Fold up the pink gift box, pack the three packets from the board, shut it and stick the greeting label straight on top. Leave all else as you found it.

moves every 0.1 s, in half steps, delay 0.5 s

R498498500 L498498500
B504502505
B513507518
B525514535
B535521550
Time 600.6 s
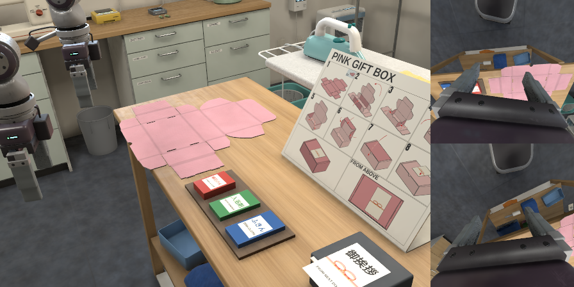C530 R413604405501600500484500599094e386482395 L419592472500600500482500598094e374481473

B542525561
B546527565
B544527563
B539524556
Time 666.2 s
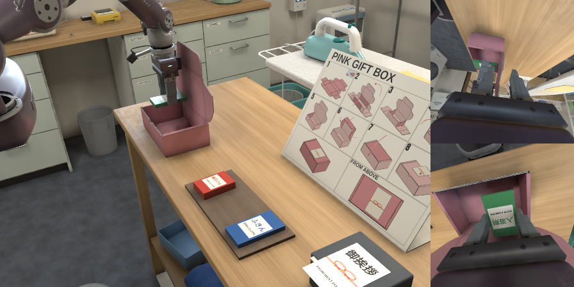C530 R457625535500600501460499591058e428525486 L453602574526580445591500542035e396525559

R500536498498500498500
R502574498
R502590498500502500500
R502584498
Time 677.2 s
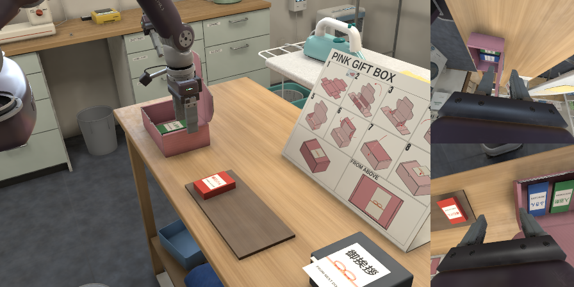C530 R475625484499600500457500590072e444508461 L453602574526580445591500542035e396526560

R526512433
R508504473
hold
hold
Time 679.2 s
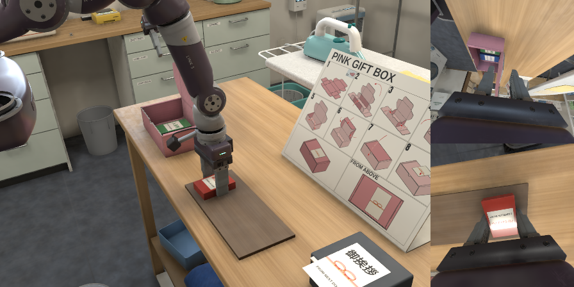C530 R490648452501600500452500588056e461526443 L453602574526580445591500542035e396525560

R460414572500504502500
R450448599500504502500
R446474615500504502500
R445488623500506502500
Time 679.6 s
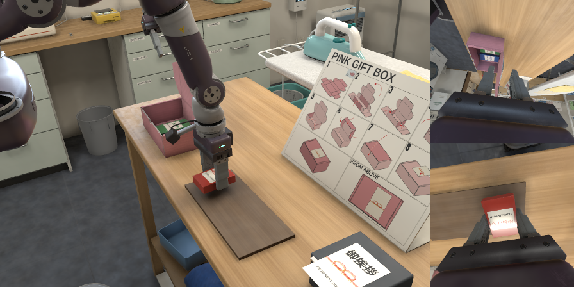C530 R490640452501600500452500588056e460521443 L453602574526580445591500542035e396525560

R445492623500506500500
R449498625502504500500
R453504627
R459508630
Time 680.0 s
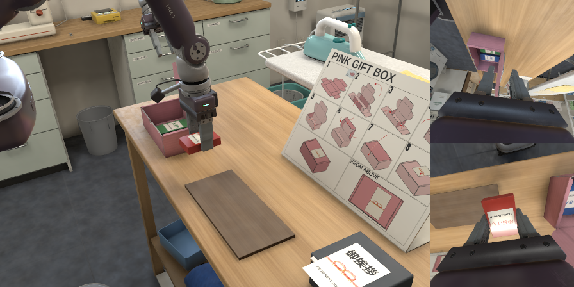C530 R481624469501600500455501589056e450506450 L453602574526580445591500542035e396526560

R464510622
R477506576
R490502527
hold
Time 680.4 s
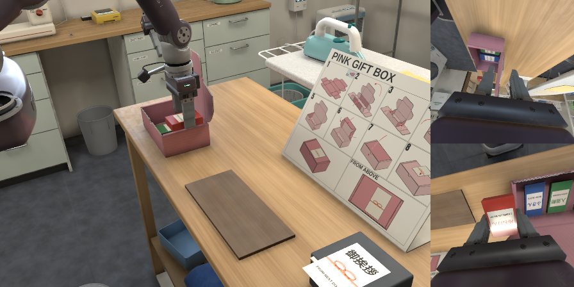C530 R471623496501600499458501591056e440508466 L453602574526580445591500542035e396525559

hold
hold
hold
R500532500
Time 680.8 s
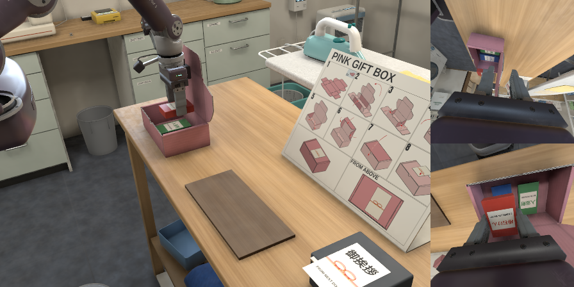C530 R465625517501600500458501591056e434517478 L453602574526580445591500542035e396525559

R502564500500500502500
R502574500
R502570498
R500556498
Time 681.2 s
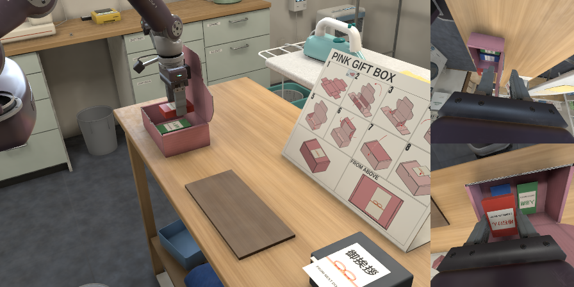C530 R465625517501600500458500591056e434517478 L453602574526580445591500542035e396525559

R498538496
R498518496
R500504498500500500510
R500500498500500500509
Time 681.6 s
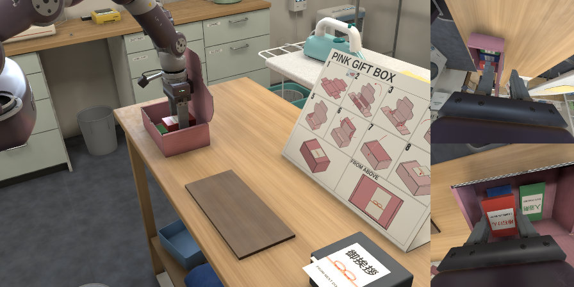C530 R465638517499600500458500591056e436526480 L453602574526580445591500542035e396525559

hold
R498498496
R498490496
R498450498
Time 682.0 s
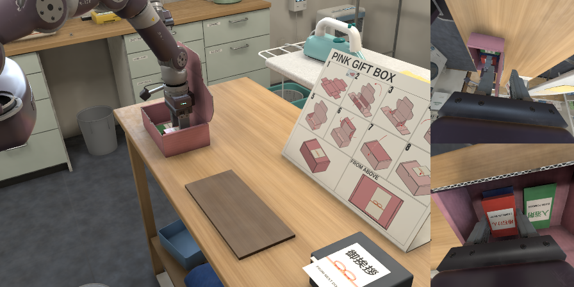C530 R465646517500600500458500591056e437534482 L453602574526580445591500542035e396525559

R499406494500498500493
R500390480500488498500
R505398461502472498484
R512424433504450496500
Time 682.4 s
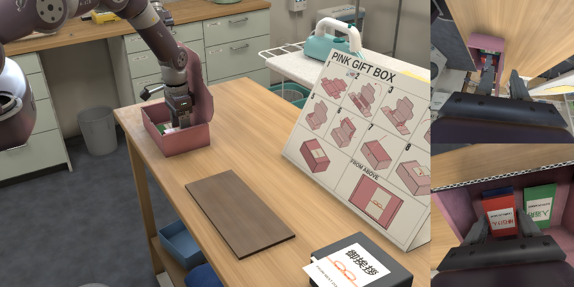C530 R465646517500600500458500591065e437534482 L453602574526580445591500542035e396525559

R518450408507434489500
R525468401512430475500
R530478409515438463500
R524484432511458467500
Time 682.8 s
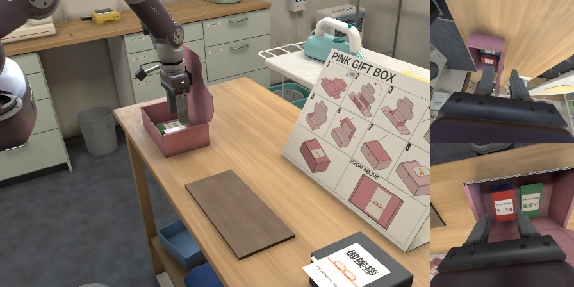C530 R465627515501600501452500588044e435520478 L453602574526580445591500542035e396525560

R518488456506474475500
R515492469504482480500
R513492471502484482500
R509492467502484482500
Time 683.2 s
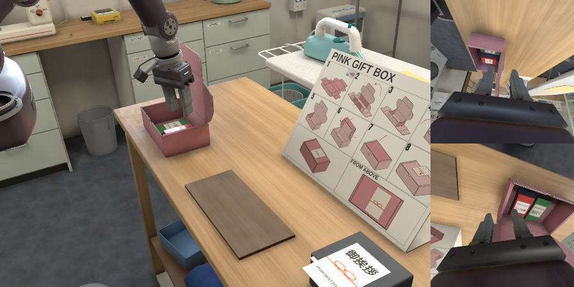C530 R470617497513599511418504557042e435502466 L453602574526580445591500542035e396526560

R507494465502484482497
R521492464509474483500
R537484463517456484500e551484461 Le502504500
R542482476524448496500e583480463 Le502504500
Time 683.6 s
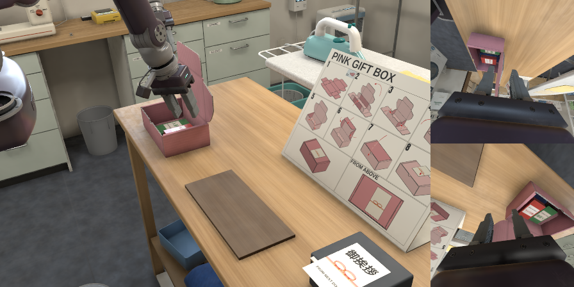C530 R474615488527594521410517540042e433498456 L453602574526580445591500542035e396526560

R534482497525452512500
R527484506524456522500
R527482512527450528500
R531478513529442532497
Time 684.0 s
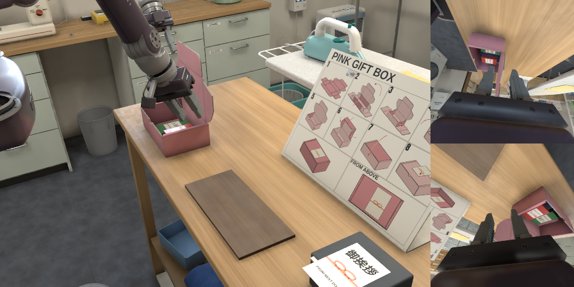C530 R480612480534587535406529520039e431500443 L453602574526580445591500542035e396526560

R540482525525446530500
R550492546522456526500
R536498543516474517500
R512500521507490505500
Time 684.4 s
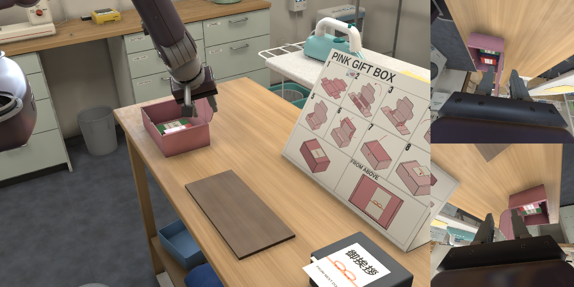C530 R486609481510582557402516493039e445499439 L453602574526580445591500542035e396526560

hold
hold
hold
hold
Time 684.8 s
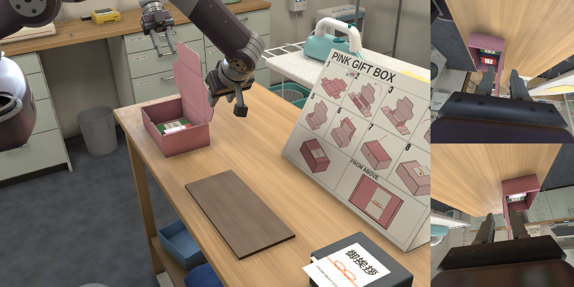C530 R495606487470570565409500459036e460516436 L453602574526580446591500542035e396525559

hold
hold
R484518520500500500496 L506522481500500500496
R469540541500502500500 L515548463
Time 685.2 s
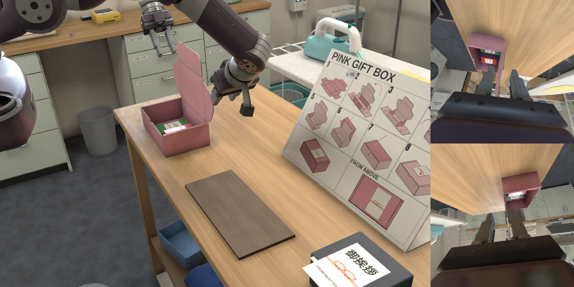C530 R495606488469568566409500458036e462521437 L453602574526580445591500542035e396525559

R466550549502502500496 L518558458500500500496
R468546545502502498500 L517554462
R480526528500502498496 L510532475502500500496
R491508507 L501508490
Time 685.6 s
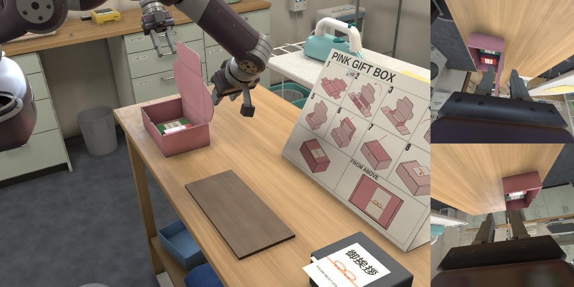C530 R496607489469568566409500458036e462521437 L453602574526580445591500542035e396525559

R496498498500500500496 L498496496500500500496
hold
R500498500500500500496 L498498498500500500496
hold
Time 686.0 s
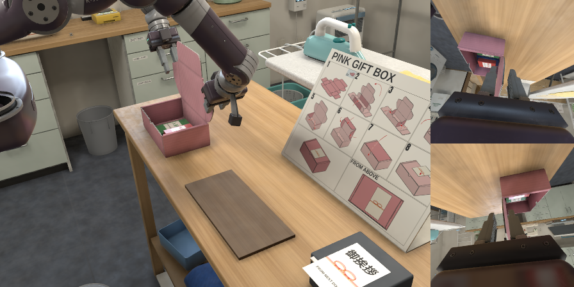C530 R489617499470568567409500459025e461525444 L457615565525580445591500542023e400530557

R498498498500500500496 L498498498500500500495
hold
R498498498500500500497 L498498498500500500497
hold
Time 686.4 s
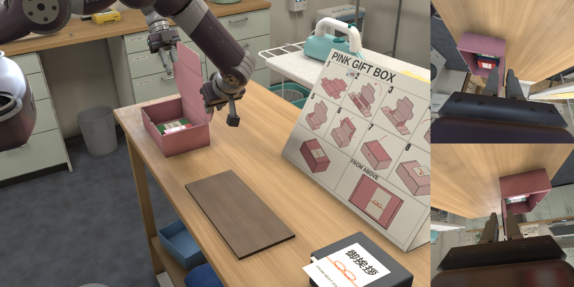C530 R488617500470568567409500459017e461526445 L457615565525580445591500542015e401531557

R498498498502500500497 L498498498500500500497
hold
hold
hold
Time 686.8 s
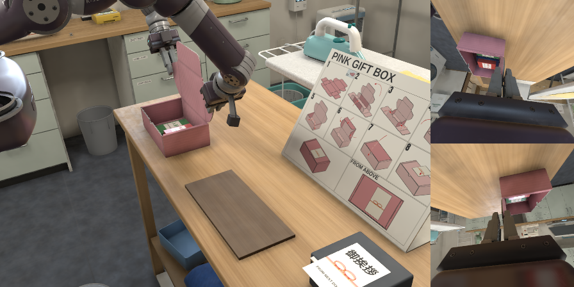C530 R489617500470568567409500459009e461526445 L457615565525580445591501542007e401531557

hold
R496498498500504500500 L498498498502496498500
R490498497500522500500 L493498495500478498500
R482498496500542500500 L485498489500460500500
R475498494500552500500 L480498484500450500500
R474500496500552500500 L480498482500446500500
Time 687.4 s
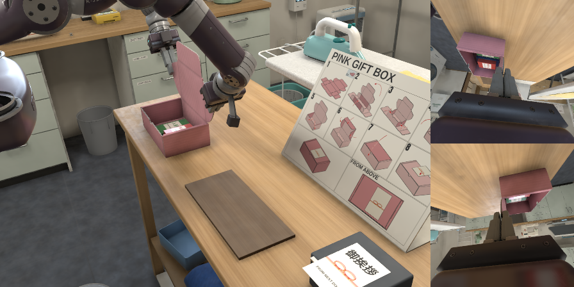C530 R488617500470568567409500459007e461526445 L457615565525580445591501542007e401531557

R474500498498552500500 L484498481500446500500
R474500500498552502500 L486498481500448500500
R474500504500552502500 L488498479498448500500
R474500506500552500500 L488498477498448500500
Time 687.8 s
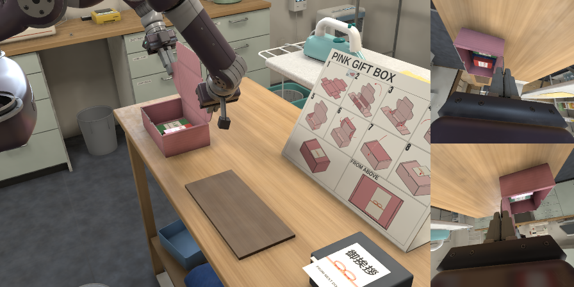C530 R487617499481568571403500474007e459521444 L456615564534580450583500555007e399523556

R477500508498552500500 L490498477500448500500
R479500510498552500500 L492498477500448500500
R479500512500554500500 L496498476500448500500
R481500514500552500500 L498498476500448500500
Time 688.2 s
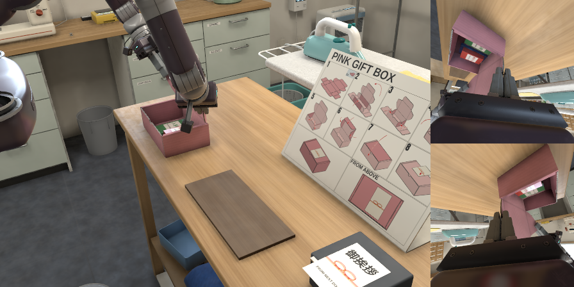C530 R483617499510568573401500514007e452513446 L453615561551580467555499583007e395511552

R481502514502552498500 L500500474500448498500
R481504514503552494500 L500502472499448494500
R481506514505552490500 L498504472501450488500
R481510514511548485497 L496508474504452482500
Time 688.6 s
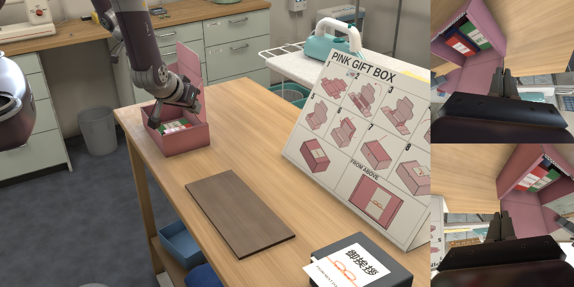C530 R478617501540568561417499555006e439509457 L451615556560579492514500599007e395504543

R479514510516542477500 L492514479510458473500
R480520504519532468500 L488520481513470465500
R482524500523518460505 L483524485516484456500
R484526495520504456500 L481526490522496454500
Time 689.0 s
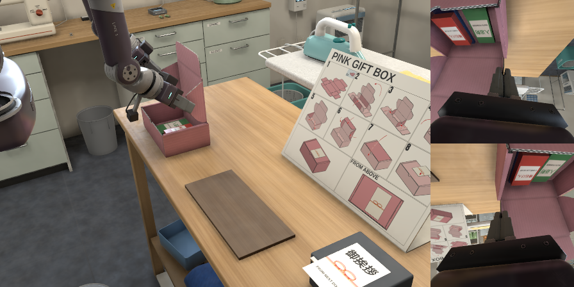C530 R474617503562565543443500582003e427511470 L451615552561578515475501597007e399504531

R487526489512488455500 L482526496527512460500
R491522485504478457500 L482524502529522467500
R493514489500484474500 L486516501518516478500
R496504496501494490500
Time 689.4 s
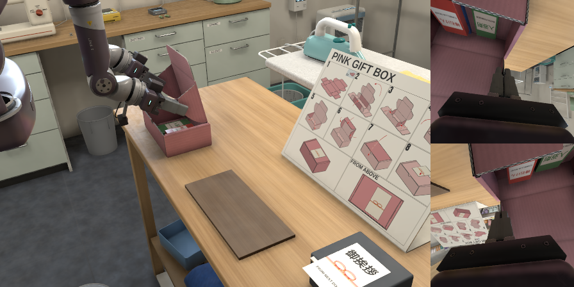C530 R471620505582549530467498594003e418522480 L449618548568564536451502587007e405511524

hold
R498498498500500500500
hold
hold
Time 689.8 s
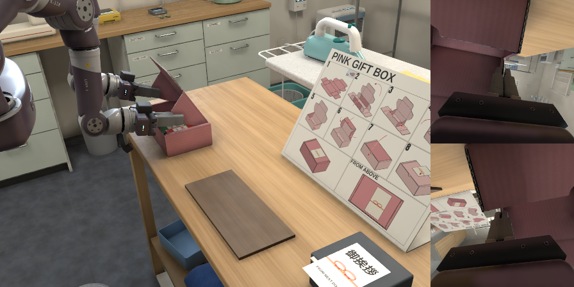C530 R468625503590518539460499592003e416546483 L446623547585535540457500590007e408535528

L500498498502500500512
hold
hold
hold
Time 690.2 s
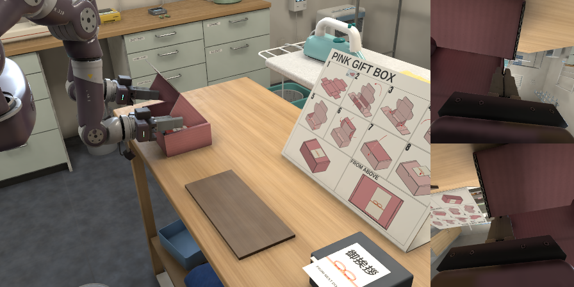C530 R467626502590514542458501591003e416549483 L445624547587531539460499591007e407539530

L481492492
L448480476
L434474482499512506500
L442474505498534518500
L462470521494556527506
